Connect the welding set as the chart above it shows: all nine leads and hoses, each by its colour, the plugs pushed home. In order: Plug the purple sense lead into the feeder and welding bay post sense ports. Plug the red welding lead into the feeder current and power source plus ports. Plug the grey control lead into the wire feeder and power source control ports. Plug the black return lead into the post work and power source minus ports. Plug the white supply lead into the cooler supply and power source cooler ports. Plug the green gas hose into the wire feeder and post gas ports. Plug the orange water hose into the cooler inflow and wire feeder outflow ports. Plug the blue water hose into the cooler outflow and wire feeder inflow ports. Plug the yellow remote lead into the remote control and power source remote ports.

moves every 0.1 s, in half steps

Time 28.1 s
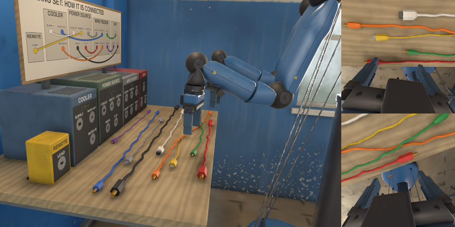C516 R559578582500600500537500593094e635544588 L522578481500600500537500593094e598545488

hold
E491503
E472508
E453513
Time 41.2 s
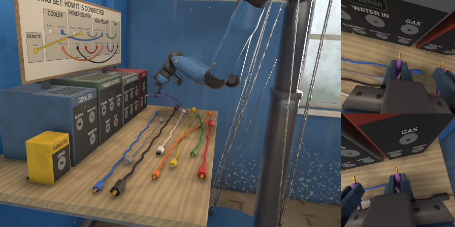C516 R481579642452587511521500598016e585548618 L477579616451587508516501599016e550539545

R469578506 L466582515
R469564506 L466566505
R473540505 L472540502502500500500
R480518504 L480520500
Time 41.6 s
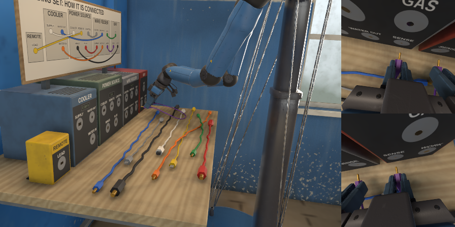C516 R474594643452587510520500598016e581548619 L470594618451587509518500598016e546536548

R490506500 L487506498
hold
R502498500
hold
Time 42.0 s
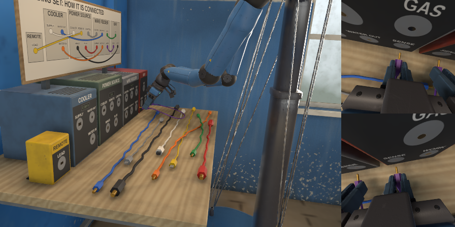C516 R473594643452587510520500598016e579548620 L469595618451587509518500598016e545535549

hold
hold
R493496504 L495498503
R485494507500500502500 L487496507500502502500
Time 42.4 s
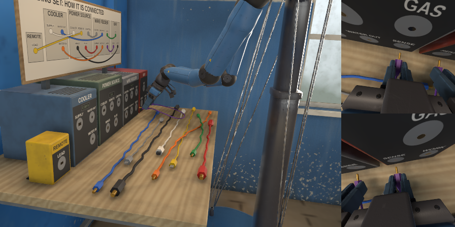C516 R473594644452587510520500598016e579547620 L468595618451587509518500598016e544535549

R485496505 L485496505
R486500503 L486496503
R488500502 L488498502
R492500502 L490502502
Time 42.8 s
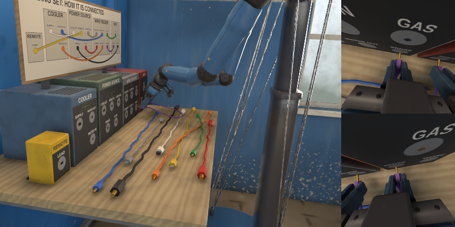C516 R470594645451587510520500598016e576547620 L465594619450586509519500598016e542533551

R492500502 L490500502
R488500502 L488498502
R478498504 L480498504
R469496506 L471498508
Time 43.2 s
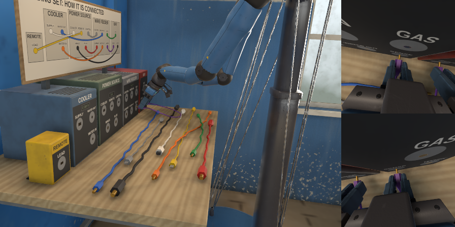C516 R467594645452587510520500598016e573546621 L462595619451587509518500598016e540532552

R461496508 L463498509
R457496509 L459498510
R449496510 L455498511
R441498512 L451498512
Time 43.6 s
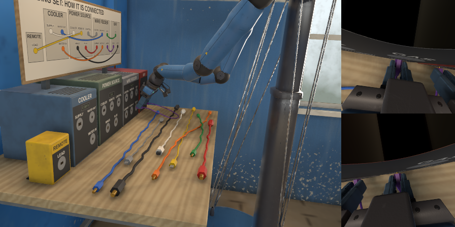C516 R466594646454588509520500598016e568545622 L460594620452587508519501598016e535527556

R441498512 L450498514
R447496513 L454498513
R471496506 L471498510
R488496502 L489498506
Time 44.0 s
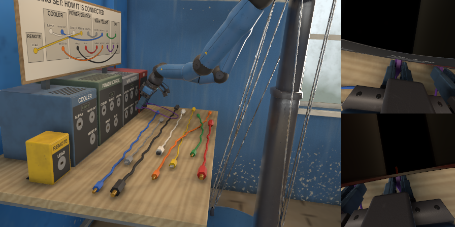C516 R465594646454588509520500598016e567545622 L460594620453588508519501598016e536528555

R500496500 L502498502
R507496496 L510498498
R507496496 L510496498
hold
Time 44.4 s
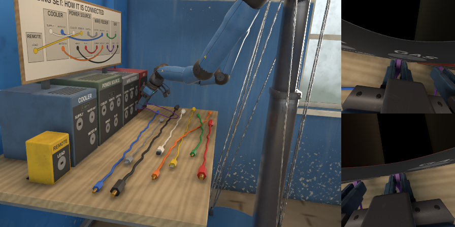C516 R465595646452587510520500598016e571546621 L460595620451587509519500598016e539531552

L508496498
hold
R504496499 L504496499 B500500500
R506496499 L506496499
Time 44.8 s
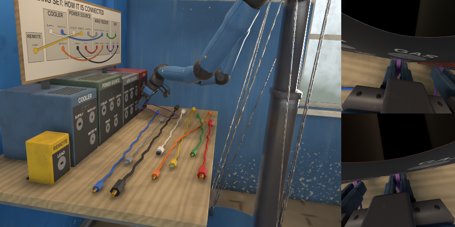C516 R465595646451587510520500598016e571546621 L460595620450586509519500598016e539531553

hold
hold
R502498500 L502498500
hold
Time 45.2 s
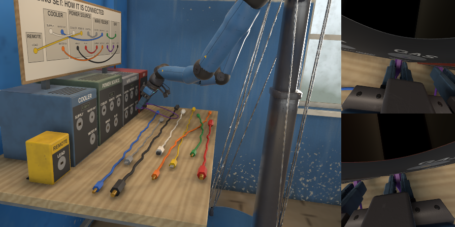C516 R465595646451587510520500598016e571546621 L460595620451586509519500598016e539531553

hold
hold
R502498500500500500513 L502498500500500500513
hold
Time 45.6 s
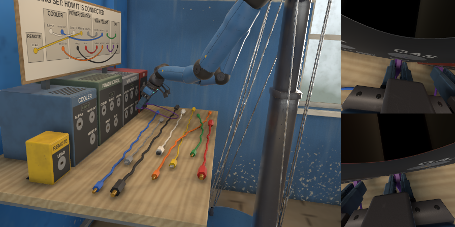C516 R465595646451587510520500598016e571546622 L460595620451586509519500598016e539531553

hold
hold
hold
hold
L502498500
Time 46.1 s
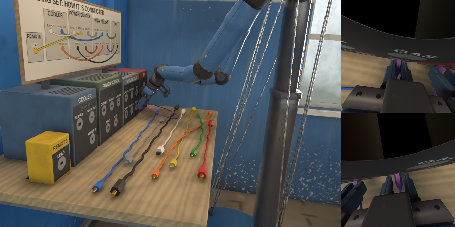C516 R465595646451587510520500598029e571546622 L460595620451586509519500598016e538531553

hold
hold
hold
hold
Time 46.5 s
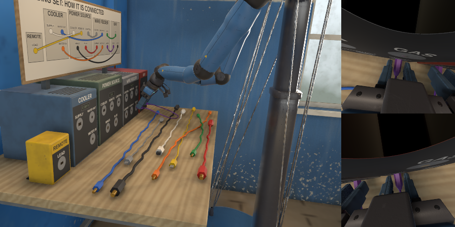C516 R465595646451587510520500598029e571546622 L460594620450586509519500598029e539531553

hold
R512488498 L512490498
R523476493 L524478495
R535462491500502500500 L535462489500498500500
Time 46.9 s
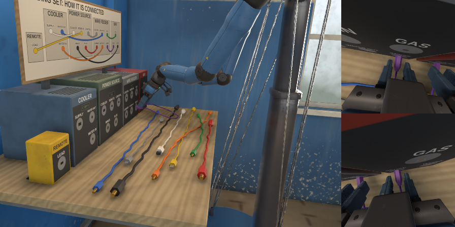C516 R468591645451587510520500598029e574546621 L463591619451586509518500598029e541533551

R543454491500506500510 L540454478500494500510
R553464489500512500500 L544464453500482500500
R561480488500518500500 L546480426500472500500
R563492488500524500500 L546492411498466500500
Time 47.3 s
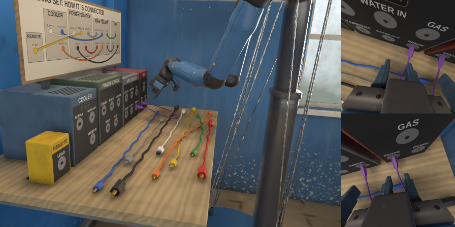C516 R481584643452587515531500595038e584548618 L474584607450586502503500600039e549539543

R563500488500526500500 L544498406498462500500
R563502489500526500500 L544502406500462500500
R565502489500526500500 L546502405500462500500
R565502489500526500500 L544502404498462500500
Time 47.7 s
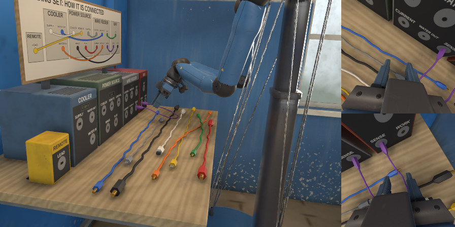C516 R495585640456587525550500587039e597548616 L484584586451586488475500597039e558545531

R563502489500528500500 L544502404498462500500
R563502489500530500500 L544502404500460500500
R563502489502532500500 L544502406500460500500
R561502490500534500500 L545502407498462500500
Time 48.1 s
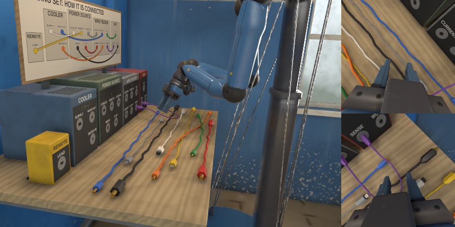C516 R509585638463586535569500573039e609547616 L494585566457586474448499586039e566548519

R561502490500536500500 L545502409498464498500
R561502490500538498500 L544502412498464498500
R561502490500538498500 L542502414500466500500
R559500490500536500500 L542502414500466500500
